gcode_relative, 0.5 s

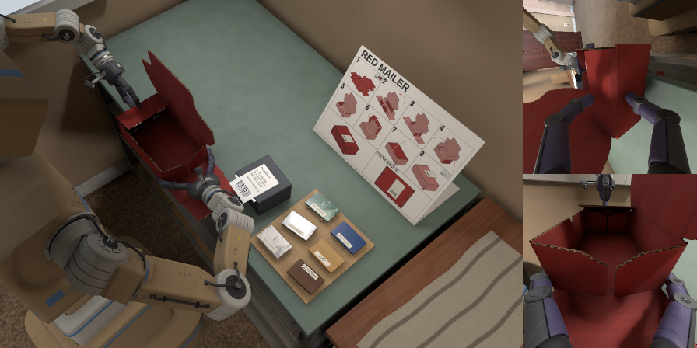R 411 -43 780, 16 96 -24, 99 -17 0, 126, tips 0 -85 139, 0 85 139. L 432 181 848, -6 -85 -52, 6 51 -86, 46, tips 0 32 146, 0 -30 147. Base. Camera -7 -754 1985, 39 37 -84, 69 -73 0

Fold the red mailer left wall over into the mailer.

T1 G91 G1 X0.0 Y-0.4 Z0.0
T1 M100 (thumb) 0.0 -6.2 -3.9
T1 M100 (index) 0.0 10.9 -5.4
T2 G91 G1 X-3.5 Y-19.3 Z-13.1 A37.6 B-9.7 C0.1 S44.5
